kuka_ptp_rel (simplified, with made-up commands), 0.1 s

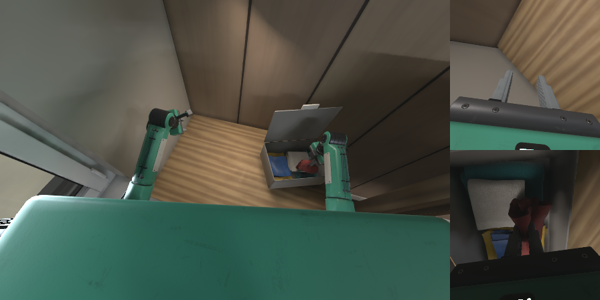R joints 11 20 7 87 18 -101 70, 527 -451 963, -1 -1 -100, -98 -22 1, 12. L joints 15 14 -10 107 14 -83 -64, 634 250 1107, 57 -8 -81, -80 -24 -54, 42. Torso joints 926. Base. Head 3 58. Camera 123 3 1702, 53 3 -85, 5 -100 0

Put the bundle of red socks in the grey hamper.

R: PTP_REL {A1 0.35, A2 -0.17, A3 -0.24, A4 -0.97, A5 -0.20, A6 0.69, A7 -0.07}
R: GRIP(6.3)
L: PTP_REL {A1 -0.03, A2 0.00, A3 0.00, A4 0.05, A5 -0.01, A6 -0.02, A7 0.01}
